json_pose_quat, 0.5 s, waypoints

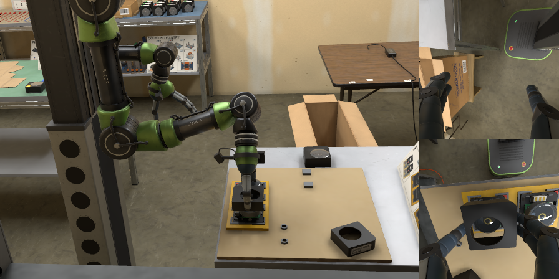R 419 -261 1015, 1 0 -100, -1 100 0, 76, tips 0 -44 145, 12 49 147, -12 49 146. L 136 220 1031, 34 0 -94, -94 0 -34, 126, tips 0 75 145, 12 -74 147, -12 -74 147. Base. Camera 489 -1397 1762, -13 88 -45, 99 11 -6
{"right": {"position": [0.419, -0.261, 1.015], "rotation": [0.003, -0.006, 1.000, 0.001], "gripper": 0.076, "thumb": [0.000, -0.044, 0.145], "index": [0.012, 0.049, 0.147], "middle": [-0.012, 0.049, 0.146]}, "left": {"position": [0.136, 0.220, 1.031], "rotation": [0.120, -0.696, 0.697, -0.122], "gripper": 0.126, "thumb": [0.000, 0.075, 0.145], "index": [0.012, -0.074, 0.147], "middle": [-0.012, -0.074, 0.147]}, "base": [0.000, 0.000, 0.000]}

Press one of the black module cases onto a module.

{"right": {"position": [0.419, -0.262, 0.998], "gripper": 0.061, "thumb": [0.000, -0.021, 0.142], "index": [0.012, 0.029, 0.146], "middle": [-0.012, 0.029, 0.145]}}
